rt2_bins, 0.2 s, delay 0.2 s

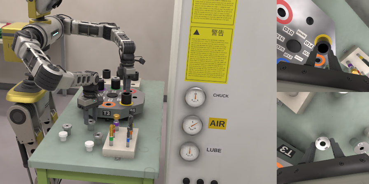R 329 -190 50, 0 0 -100, -56 -83 0, 43. L 473 -32 161, 0 -1 -100, 43 -90 0, 31. Base. Camera 668 -1637 767, -8 93 -36, 99 10 5

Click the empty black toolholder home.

0 128 128 128 128 128 128 179 128 128 120 128 128 128 183 128 128 128
